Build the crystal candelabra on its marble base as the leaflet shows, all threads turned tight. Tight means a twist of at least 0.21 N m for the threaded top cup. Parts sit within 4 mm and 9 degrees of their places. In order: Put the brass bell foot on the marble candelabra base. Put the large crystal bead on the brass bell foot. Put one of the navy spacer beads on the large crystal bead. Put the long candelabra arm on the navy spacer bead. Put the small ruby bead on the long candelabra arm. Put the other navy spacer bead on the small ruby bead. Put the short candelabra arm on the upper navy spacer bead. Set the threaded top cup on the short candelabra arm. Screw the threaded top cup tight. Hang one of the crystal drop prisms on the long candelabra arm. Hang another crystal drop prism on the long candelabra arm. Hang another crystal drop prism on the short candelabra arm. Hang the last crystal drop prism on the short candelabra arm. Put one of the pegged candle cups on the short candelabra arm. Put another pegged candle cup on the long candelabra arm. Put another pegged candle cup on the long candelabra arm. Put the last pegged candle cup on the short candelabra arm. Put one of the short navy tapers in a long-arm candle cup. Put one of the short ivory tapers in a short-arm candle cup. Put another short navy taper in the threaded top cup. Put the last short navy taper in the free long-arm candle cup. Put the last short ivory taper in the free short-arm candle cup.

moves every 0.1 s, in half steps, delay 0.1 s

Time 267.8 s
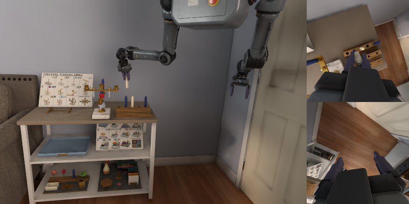C514 R660568603500600500577500436094e635499517 L454551650513590541596499470023e528503591

L449460407490452500500
L460464416490460502500
L475474433492470504500
L486486457494480501500
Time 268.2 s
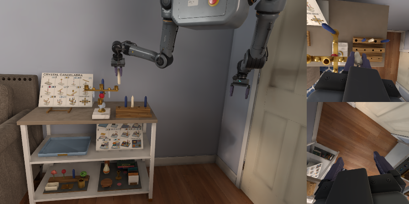C514 R660568603500600500577500436094e635499517 L442541628497593537600500509023e522509575

L492492475497488500500
L494494488499494502500
hold
hold
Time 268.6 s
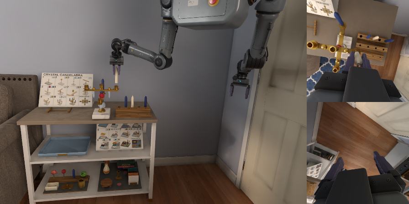C514 R660568603500600500577500436094e635499517 L440539623493594534598501518023e521510572

L500500500
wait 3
L500504500498500499500
L500508500
L499514502
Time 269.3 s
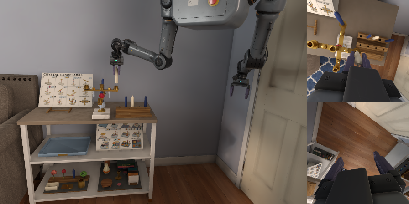C514 R660568603500600500577500436094e635499517 L440540623493594534598500518023e521510571

L499520502498500499500
L498522499
L498520499
L500520500
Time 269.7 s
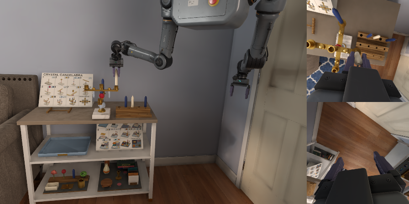C514 R660568603500600500577500436094e635499517 L440544623494594533598500518023e522509573

L500520500
L500520500
L500518500
L500512500
